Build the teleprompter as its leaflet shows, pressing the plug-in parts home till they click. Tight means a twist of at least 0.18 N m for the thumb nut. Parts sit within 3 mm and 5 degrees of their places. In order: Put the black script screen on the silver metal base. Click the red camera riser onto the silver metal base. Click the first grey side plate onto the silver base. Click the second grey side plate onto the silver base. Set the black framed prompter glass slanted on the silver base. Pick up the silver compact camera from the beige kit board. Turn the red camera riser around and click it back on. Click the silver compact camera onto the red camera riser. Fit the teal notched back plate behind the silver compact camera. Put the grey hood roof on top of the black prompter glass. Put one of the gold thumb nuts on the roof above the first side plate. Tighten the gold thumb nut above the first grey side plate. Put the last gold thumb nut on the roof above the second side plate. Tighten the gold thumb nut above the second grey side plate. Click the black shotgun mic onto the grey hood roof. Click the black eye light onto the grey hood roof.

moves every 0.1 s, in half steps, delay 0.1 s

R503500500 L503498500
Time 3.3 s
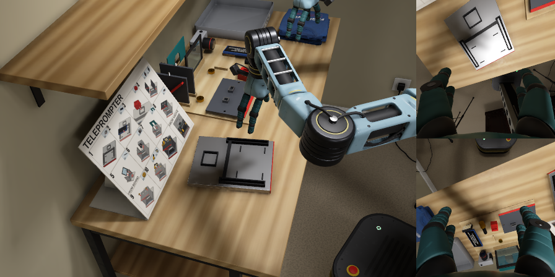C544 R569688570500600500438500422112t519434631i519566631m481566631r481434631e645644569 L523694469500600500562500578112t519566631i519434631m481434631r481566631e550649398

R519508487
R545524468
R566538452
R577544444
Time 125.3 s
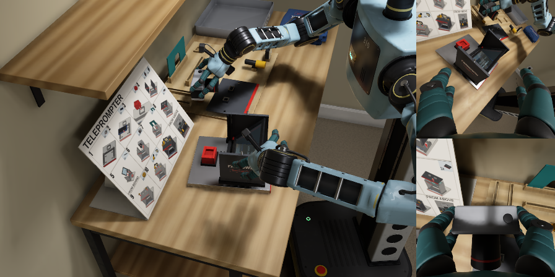C544 R480721544434575509513500599094t519446631i519556632m481555632r481445632e573702586 L524702436488559580580458543112t519566631i519434631m481434631r481566631e595659362

L572502426538462512500
L560502432533466512500
L555502441527472510500e588494518
L550502447526474509500e600542522
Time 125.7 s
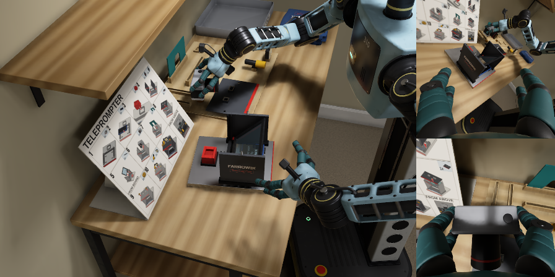C544 R480721545434575509513500599094t519446631i519556632m481555632r481445632e573702586 L535702423466539586572453550112t519566631i519434631m481434631r481566631e617642362

L552500451527474510500e608570531
Re498502499 L554502455530476509500e607578539
L541504470523484506500e573560535
L522506486512492504500e538536519
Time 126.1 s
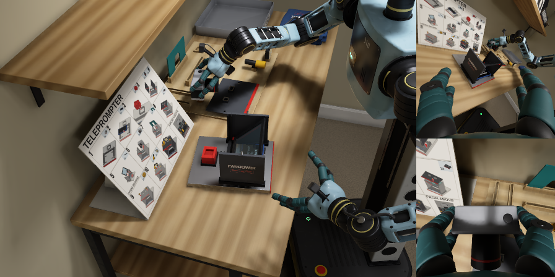C544 R480721544434575509513500599094t519446631i519556632m481555632r481445632e573702586 L543701415452525584567449553112t519566631i519434631m481434631r481566631e636650368

hold
hold
L503500500500500500500
hold
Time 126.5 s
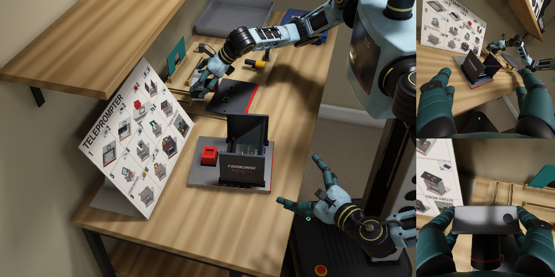C544 R480721544434575509513500599094t519446631i519556632m481555632r481445632e573702586 L545702413449520584566447553112t519566631i519434631m481434631r481566631e641655370

hold
hold
hold
L500500503
L502500504
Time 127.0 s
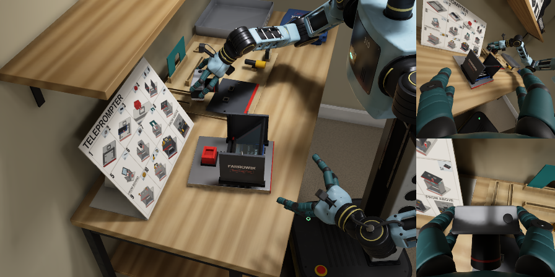C544 R480721544434575509513500599094t519446631i519556632m481555632r481445632e573702586 L545702413449520584566447553112t519566631i519434631m481434631r481566631e641655370

hold
hold
hold
R502498480
R501498457 L502498501
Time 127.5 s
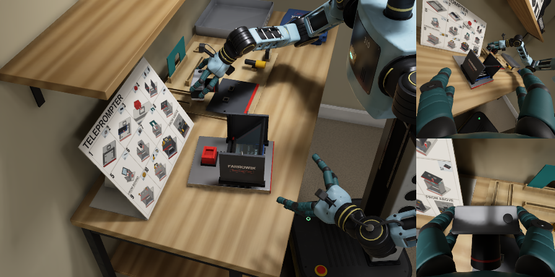C544 R480721544434575509513500599094t519446631i519556632m481555632r481445632e573702586 L545702413449520584566447553112t519566631i519434631m481434631r481566631e641655370

R502498428
R502500408
R501500388e457516425
R501498378499500502500e454512416
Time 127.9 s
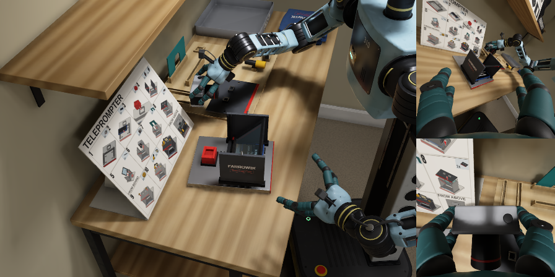C544 R480722536434575509513499599094t519446631i519556632m481555632r481445632e569705578 L545702413449520584566447553112t519566631i519434631m481434631r481566631e641655370

R503498382e457508415
R506498389e466504417
R509498401500502500500e471500423
R512498408e478498428
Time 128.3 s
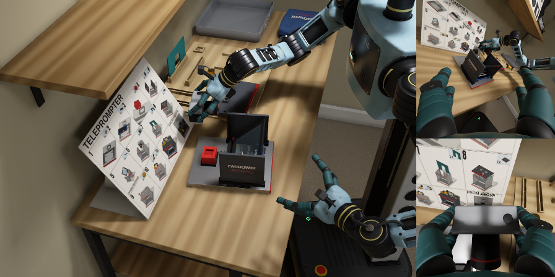C544 R479722515434574510514499599094t519446631i519556632m481555632r481445632e561707563 L545702413449520584566447553112t519566631i519434631m481434631r481566631e641655370

R519500408497502500500e483498427
R525500403e489498426
R534502401e493496427
R537504406500500500500e498496430
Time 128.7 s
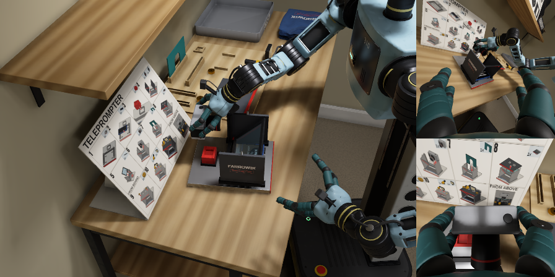C544 R482723496434575511516500599094t519446631i519556632m481555632r481445632e558706550 L545702413449520584566447553112t519566631i519434631m481434631r481566631e641655370

R532512432e502498450
R522520459
R512522484
R505520496
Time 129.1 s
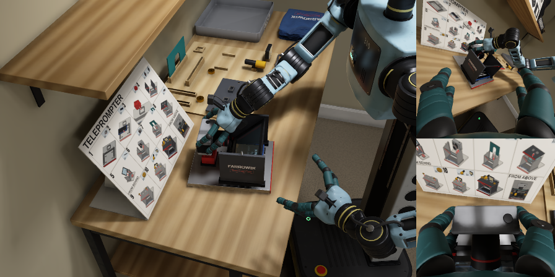C544 R487725482434574511516499599094t519446631i519556632m481555632r481445632e558706540 L545702413449520584566447553112t519566631i519434631m481434631r481566631e641655370

hold
hold
R503498502
hold
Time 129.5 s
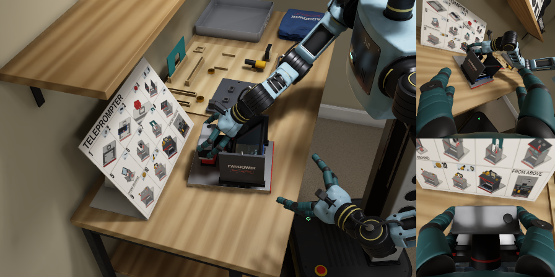C544 R487728481434575511516500599094t519446631i519556632m481555632r481445632e559707540 L545702413449520584566447553112t519566631i519434631m481434631r481566631e641655370

hold
R503500502
R503504502
R505512503
R503518502
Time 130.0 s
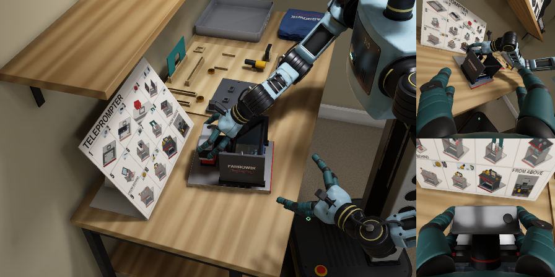C544 R487729481434575511516500599094t519446631i519556632m481555632r481445632e559707540 L545702413449520584566447553112t519566631i519434631m481434631r481566631e641655370

R503518502
R500514503
R498510503
R498512503
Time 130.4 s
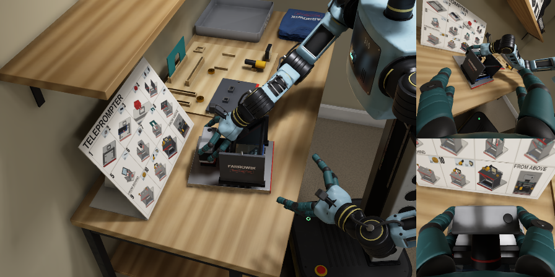C544 R488732481434575511516500599094t519446631i519556632m481555632r481445632e560708541 L545702413449520584566447553112t519566631i519434631m481434631r481566631e641655370

R498516503
R495518504
R495522504500500497500
R495526504
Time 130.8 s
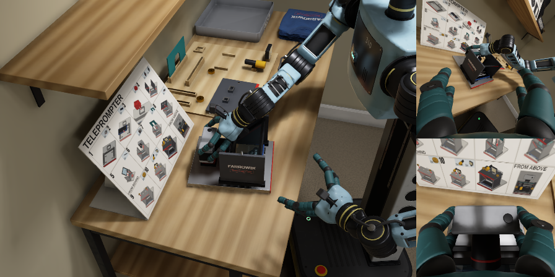C544 R488732481434574511516500599094t519446631i519556632m481555631r481445632e560708540 L546702413449520584566447553112t519566631i519434631m481434631r481566631e641655370

hold
hold
R495516504
R498508503
hold
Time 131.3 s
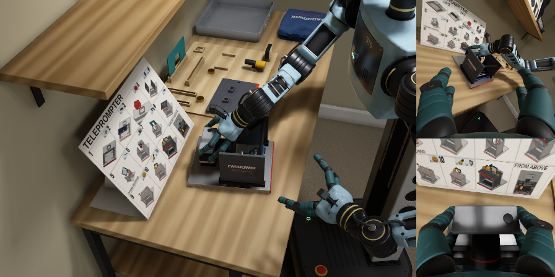C544 R488732481434574510516500599094t519446631i519556632m481555631r481445632e560708540 L546702413449520584566447553112t519566631i519434631m481434631r481566631e641655370

R499508504
hold
hold
R500502503
R502498501500498500500
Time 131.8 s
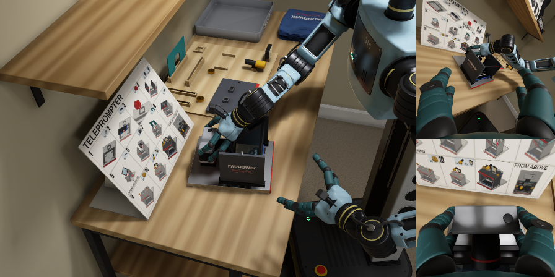C544 R488732481435575510516500599094t519446631i519556632m481555632r481445632e560708540 L546702413449520584566447553112t519566631i519434631m481434631r481566631e641655370

hold
R502498501499496502500
hold
hold
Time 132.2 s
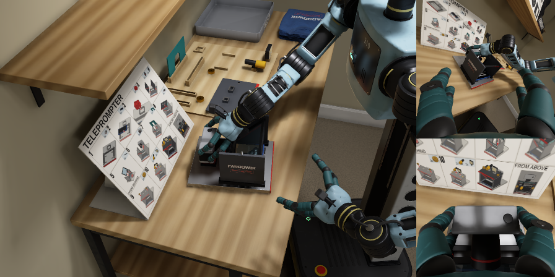C544 R488732481434575510515500599094t519446631i519556632m481555632r481445632e561708540 L545702413449520584566447553112t519566631i519434631m481434631r481566631e641655370

hold
R500500503500498500500t500518501i500472501m500471501r500528501
R500500503499500502500t500501500i500501500m500501500r500500501
Rt500498500i500502500m500502500r500498500
R500502503t500496500i500504500m500504500r500496500
Rt500493500i500505500m500505500r500495500
R500500503t500493500i500506500m500505500r500494500
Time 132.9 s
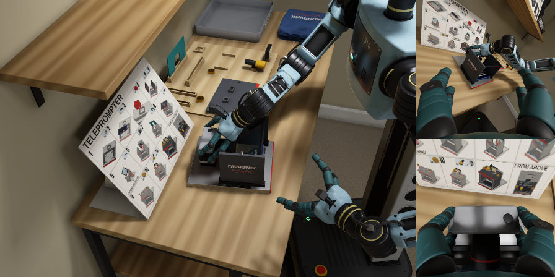C544 R488732481434574510515500599100t519443631i519559631m481559631r481442632e561708541 L545702413449520584566447553112t519566631i519434631m481434631r481566631e641655370

Rt499496500r500495500
R504496501i500501500m500501500r500498500
R516484499i500499500
R530468496t500501500i500498500r500501500e514508488
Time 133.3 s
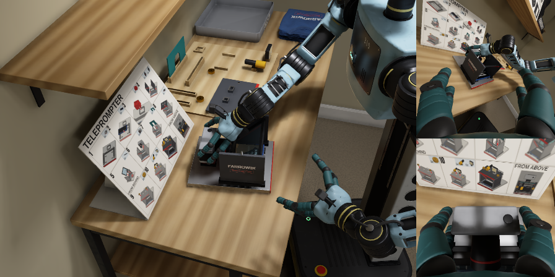C544 R487732481434574510515500599112t519436631i519565631m481564631r481436631e561708541 L545702413449520584566447553112t519566631i519434631m481434631r481566631e641655370

R540458496e518510486
R542454496e522512479
R542452496e524512473
R540454496e526512470
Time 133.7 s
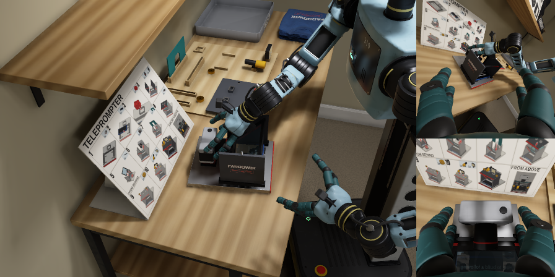C544 R493726480434574509515501599109t519437631i519563631m481563631r481437632e564710539 L545702413449520584566447553112t519566631i519434631m481434631r481566631e641655370

R528468498e519508477
hold
hold
hold
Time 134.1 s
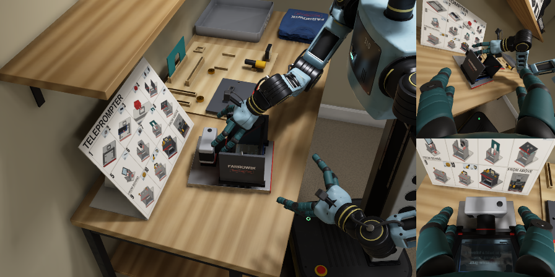C544 R498720480434574510515501599109t519437631i519563631m481563631r481437632e567712535 L545702413449520584566447553112t519566631i519434631m481434631r481566631e641655370

hold
R504480501t500506500i500494500m500494500r500505500
R504464501t500512500i500488500m500488500r500511500
R502456504501498498500t500512500m500488500
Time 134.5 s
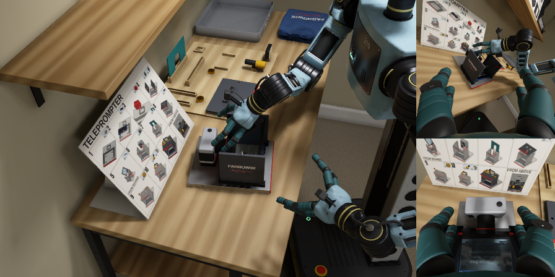C544 R498718479434574510515500599103t519441631i519560631m481560631r481439632e567711535 L545702413449520584566447553112t519566631i519434631m481434631r481566631e641655370

R499462512502496497500t500511500i500489500m500489500r500510500
R496468527505492496500t500511500i500489500m500489500r500510500
R490474545506488495500t500512500i500489500m500488500r500510500
R484478567509482491500t500511500i500489500m500489500r500510500
